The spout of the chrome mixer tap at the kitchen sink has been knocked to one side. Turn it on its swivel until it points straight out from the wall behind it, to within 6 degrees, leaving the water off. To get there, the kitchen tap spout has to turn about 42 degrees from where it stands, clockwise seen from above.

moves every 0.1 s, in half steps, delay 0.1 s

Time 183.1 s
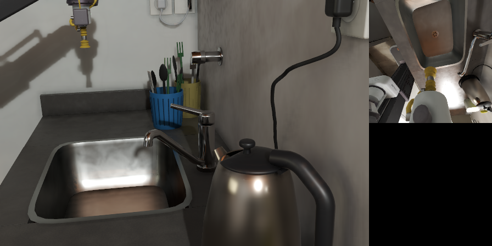C518 R436532493500600500599500516040e418495480

hold
R510508490
R528518474
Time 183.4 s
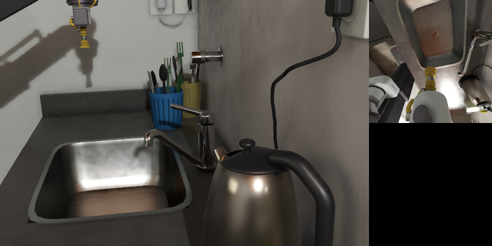C518 R436532493500600500599500516040e418495480

R548530458
R563540448
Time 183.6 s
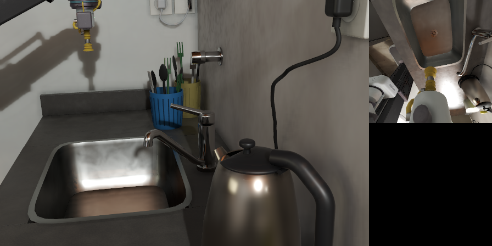C518 R440535490500600500599500516040e420496478

R570544438
R574546436
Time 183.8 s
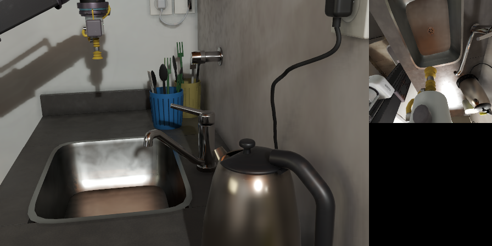C518 R447539484500600500599500516040e425500473

R574546436
R573546437
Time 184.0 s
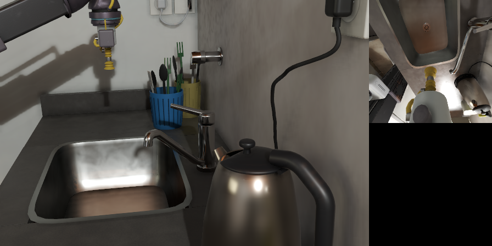C518 R455544477500600501599500516040e432504467

R571546436
R571546436
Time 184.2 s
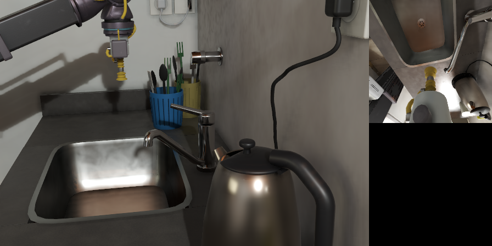C518 R462549470500600501599500516040e439508461

R574546436
R574548436
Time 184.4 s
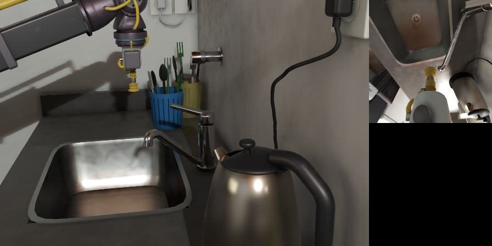C518 R470554463500600501599500516040e446512456

R569552440
R562558445
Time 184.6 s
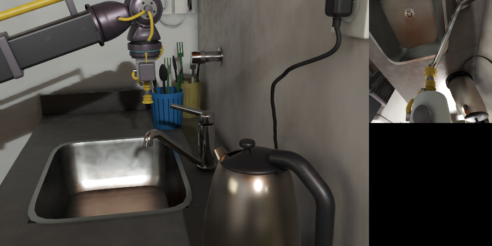C518 R477559457500600501599500516040e453516450

R548564458
R530572471
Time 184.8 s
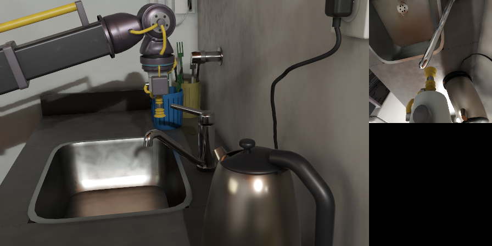C518 R484566451500600501599500516040e459521445

R512568486
R503560495
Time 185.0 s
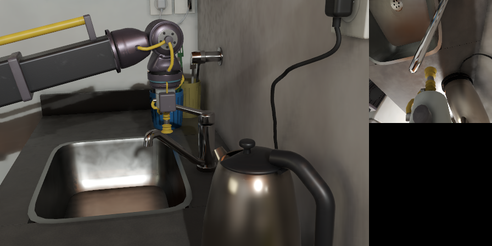C518 R486573449500600500599500516040e462528442

R497548501
R496536503
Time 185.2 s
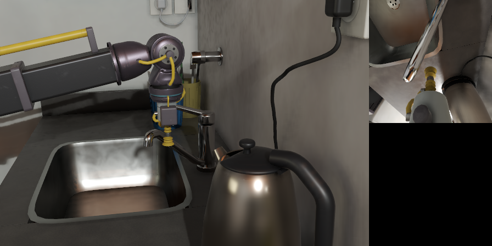C518 R486579448500600500599500516040e463534441

R496524503
hold
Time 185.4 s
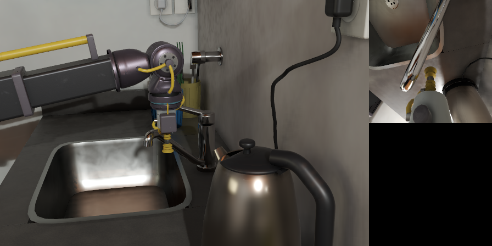C518 R486583448500600500599500516040e462537441

hold
hold
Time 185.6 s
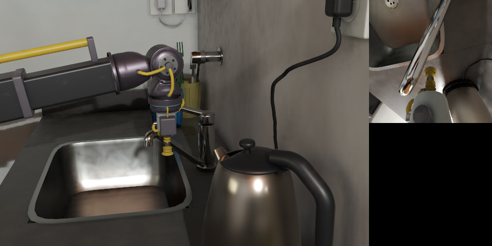C518 R486583449500600500599500516040e462539442

hold
R490500506
R478500511
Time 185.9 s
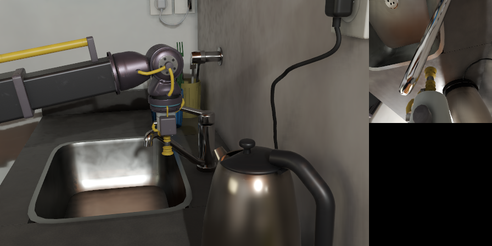C518 R486583449500600500599500516040e462539442

R468500517
R463500521
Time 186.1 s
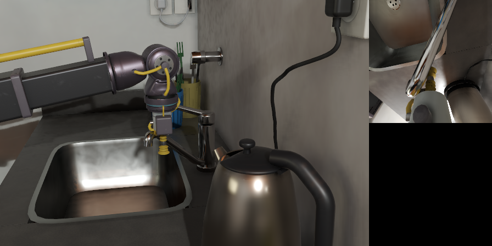C518 R483583450500600500599500516040e460539443

R458500527
R454498534
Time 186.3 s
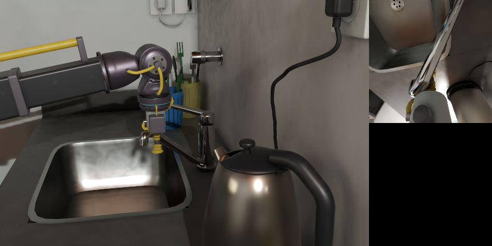C518 R479584453500600500599500516040e456539444

R451500539
R454500543
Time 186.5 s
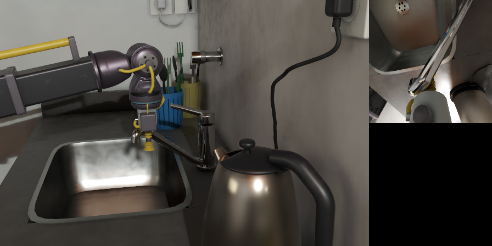C518 R474583456500600500599500516040e452539447

R456500547
R460500549
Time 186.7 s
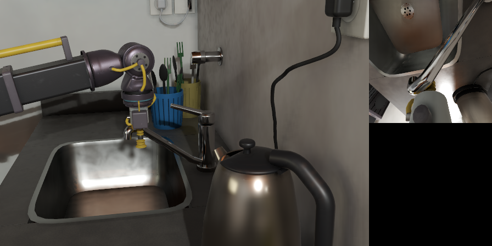C518 R469583461500600500599500516040e447539451

R461500550
R464500553
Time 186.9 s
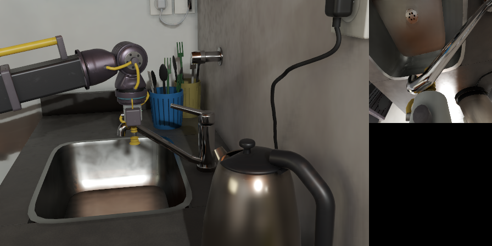C518 R465584466500600500599500516040e443539455

R470500550
R477500547
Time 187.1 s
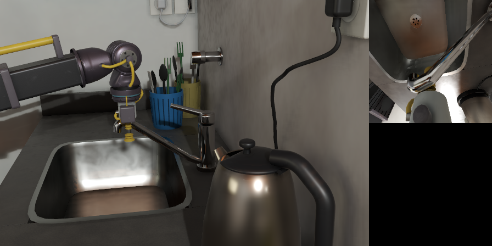C518 R462583472500600500599500516040e440539460

R482500541
R485500535
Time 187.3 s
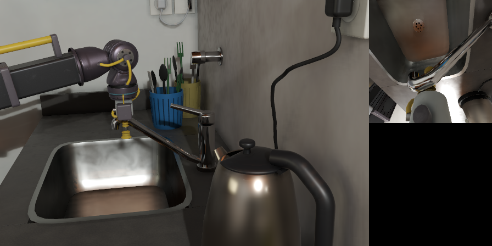C518 R460583476500600500599500516040e438539464

R489500528
R492500523
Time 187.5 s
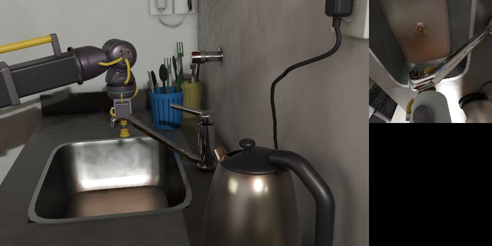C518 R458584480500600500599500516040e437539467

hold
hold
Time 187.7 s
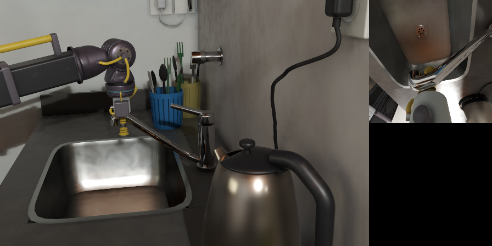C518 R458584482500600500599500516040e436539469

R500498500
hold
hold
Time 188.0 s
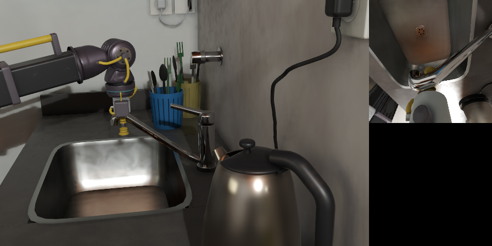C518 R458583482500600500599500516040e436539470

hold
R504494480
R506482460
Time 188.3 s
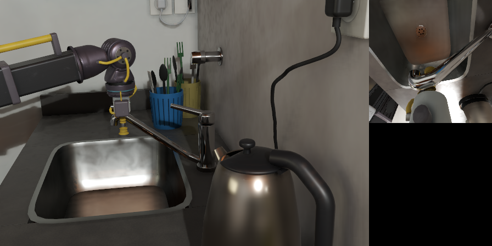C518 R458583482500600500599500516040e436539470

R502456451
R495432456
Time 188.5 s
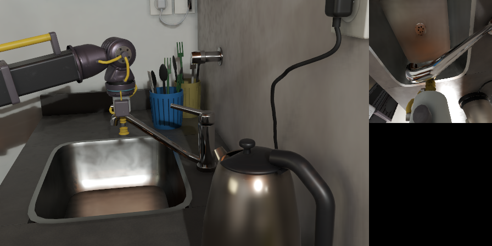C518 R458582478500600500599500516040e436537466

R491416463
R488414468
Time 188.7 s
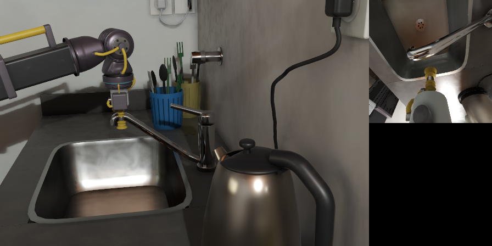C518 R458575473500600500599500516040e436532462

R487428477
R491446484
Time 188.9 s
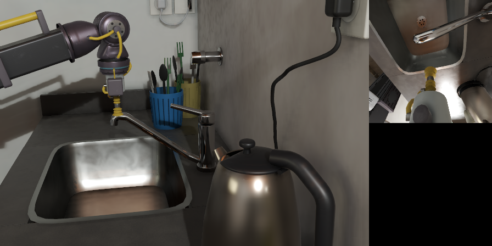C518 R457566470500600501599500516040e435524459

R497470489
R500490496
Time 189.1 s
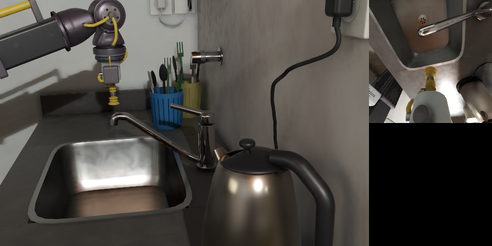C518 R455560468500600500599500516040e434519458

hold
hold
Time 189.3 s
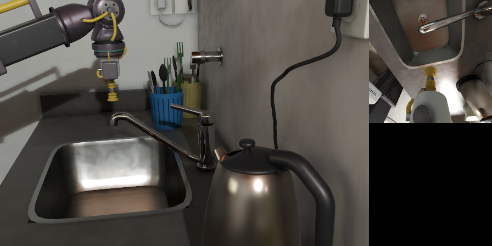C518 R455558467500600500599500516040e434517457

hold
hold
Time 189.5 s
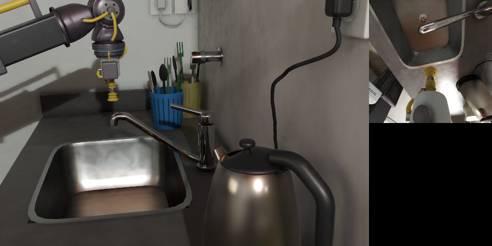C518 R455558467500600500599500516040e434517457

hold
hold
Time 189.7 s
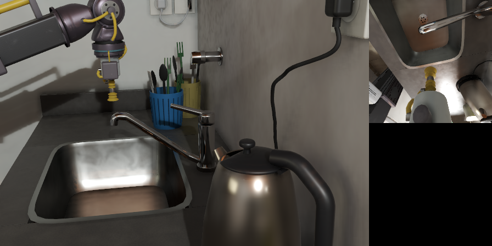C518 R455558467500600500599500516040e434517457

hold
hold
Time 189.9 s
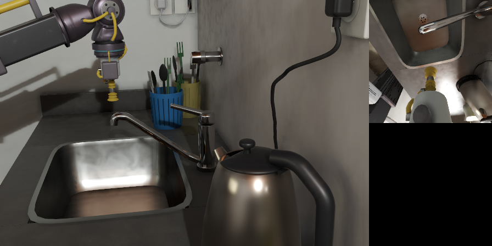C518 R455558467500600500599500516040e434517457

hold
hold
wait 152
done
